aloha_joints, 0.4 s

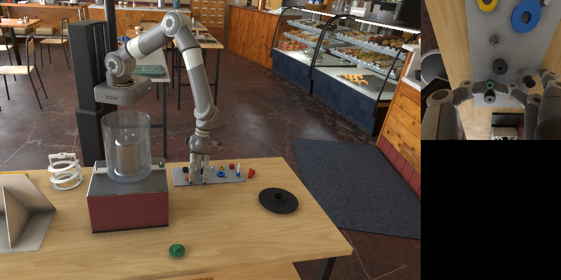R joints 11 51 -18 100 0 41 23, 523 -257 25, -13 -8 -99, 40 -92 2, 11, tips 0 -20 158, 30 105 171, 0 14 160, -30 106 170. Torso joints 773. Base. Camera 800 -1384 787, -16 87 -47, 97 21 6
[0.199, 0.896, -0.306, 1.749, 0.002, 0.721, 0.408, 0.07, 0.000, -0.020, 0.158, 0.030, 0.105, 0.171, 0.000, 0.014, 0.160, -0.030, 0.106, 0.170, 0.773, 0.000, 0.000, 0.000]

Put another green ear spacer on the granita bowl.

[0.163, 0.732, -0.386, 1.853, 0.003, 0.853, 0.579, 0.00, 0.000, -0.015, 0.156, 0.030, 0.095, 0.176, 0.000, 0.007, 0.157, -0.030, 0.095, 0.176, 0.773, 0.000, 0.000, 0.000]
